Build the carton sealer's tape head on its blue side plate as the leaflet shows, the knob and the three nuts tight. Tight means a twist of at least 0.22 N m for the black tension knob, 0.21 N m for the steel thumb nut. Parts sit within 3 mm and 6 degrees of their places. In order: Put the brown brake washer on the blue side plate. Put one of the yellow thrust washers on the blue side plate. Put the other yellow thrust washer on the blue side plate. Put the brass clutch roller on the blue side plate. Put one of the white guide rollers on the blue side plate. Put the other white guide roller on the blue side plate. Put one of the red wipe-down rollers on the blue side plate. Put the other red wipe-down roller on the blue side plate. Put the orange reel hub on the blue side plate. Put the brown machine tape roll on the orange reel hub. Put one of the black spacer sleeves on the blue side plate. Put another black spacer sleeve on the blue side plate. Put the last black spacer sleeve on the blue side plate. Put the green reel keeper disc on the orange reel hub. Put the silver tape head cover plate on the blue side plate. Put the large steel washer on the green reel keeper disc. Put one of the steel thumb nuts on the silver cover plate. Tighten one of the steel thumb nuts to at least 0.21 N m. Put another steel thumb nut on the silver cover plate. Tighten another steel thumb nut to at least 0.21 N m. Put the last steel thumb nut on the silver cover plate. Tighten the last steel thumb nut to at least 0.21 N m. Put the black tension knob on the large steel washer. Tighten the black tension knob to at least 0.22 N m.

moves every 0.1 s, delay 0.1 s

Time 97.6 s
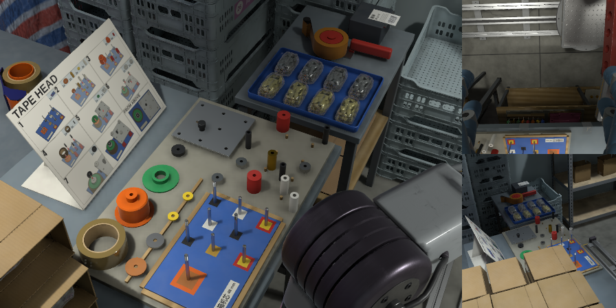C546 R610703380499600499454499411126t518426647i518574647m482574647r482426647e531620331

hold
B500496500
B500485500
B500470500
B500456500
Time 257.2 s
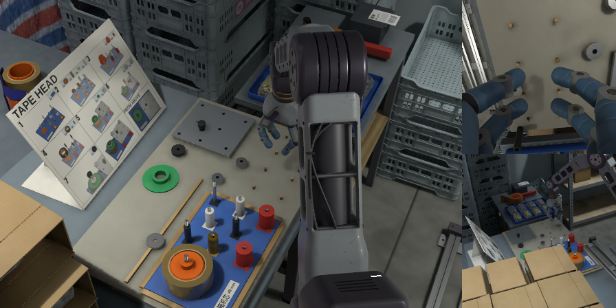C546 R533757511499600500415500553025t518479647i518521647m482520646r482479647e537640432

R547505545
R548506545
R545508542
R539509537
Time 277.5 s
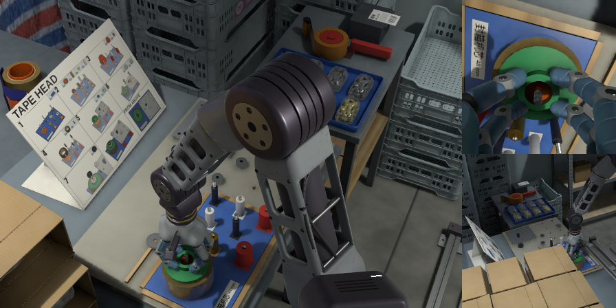C546 R478765431500600500402500521022t519481646i518519646m482519646r482480646e516625393

R500503500
R500500500
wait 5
Rt499509497i501485495m501487496r501514496
Rt500504499i500493498m500494498r500506498
Rt500499500i500500501m500500501r500500501
R500500500i500501500m500501500r500499500
hold
Rt500499499i500501499m500501499r500500499
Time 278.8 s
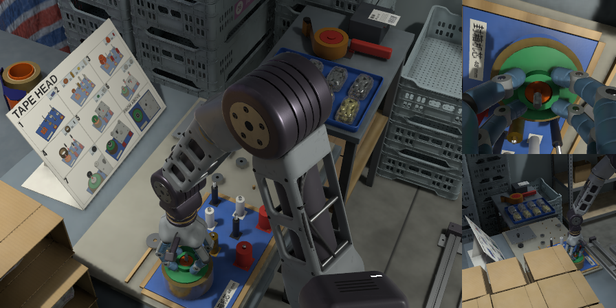C546 R478766431500600500402500521026t519479646i518521647m482521647r482478647e516625393

Rt500498500i500501500m500502500r500499500
Rt500497500i500503500m500503500r500497500
Rt500497500m500503500r500497500
Rt500499500i500503500m500502500
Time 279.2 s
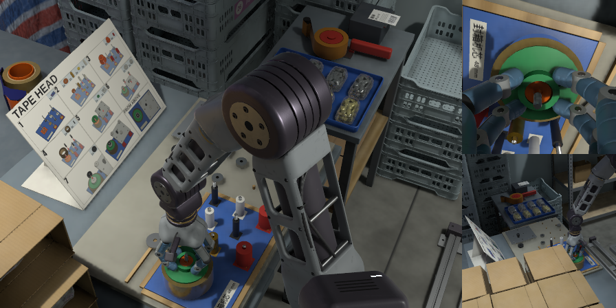C546 R478766431500600500402500521030t519477646i518522647m482523646r482477646e516625394

hold
R500499500t500501500i500501500
Ri500499500
R500496500i500501500
R500493500t500499501m500501500
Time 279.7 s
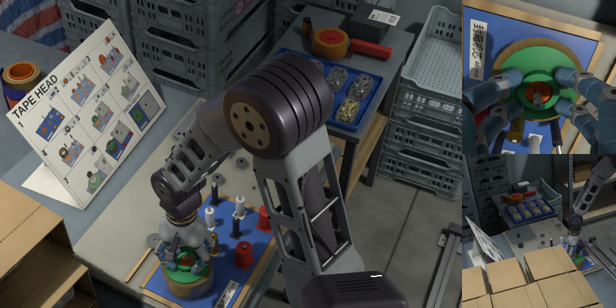C546 R478766431500600500402500521031t519476646i518524647m482524646r482475646e516625393

R500483500
R500473501t500498501
R500472517501504500500
R500480540500510500500
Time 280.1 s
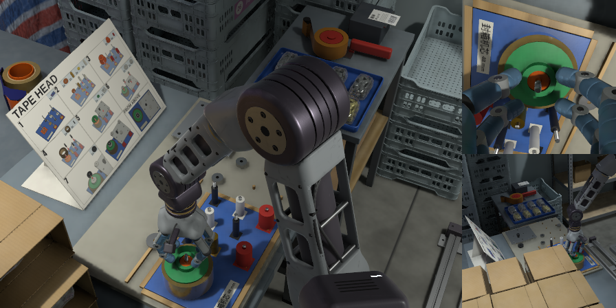C546 R478759431500600500402500521034t519475647i518525647m482525646r482475646e521623389

R500489557500514500500
R500493562500515500500
R499497563500516500500
R499499564500517500500
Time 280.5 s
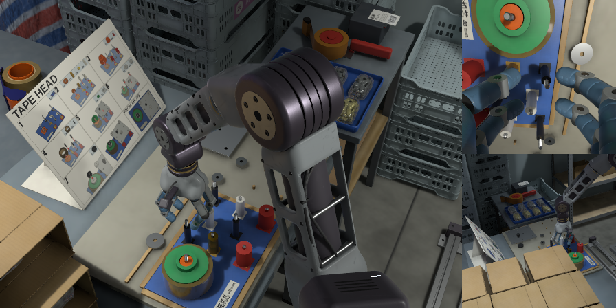C546 R478753454500600500408500540035t519475647i518525647m482525646r482475646e520625397

R500500564501517500500
R500501564501516500500
R500502563501516500500
R499503564501516500500
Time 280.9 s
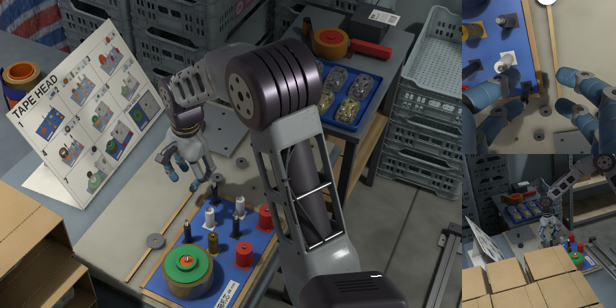C546 R477753481500600500420500560035t519475647i518525647m482525646r482475646e516632413

R499504563501516500500
R499506563500516500500
R500507563501517500500
R500509563501517500500
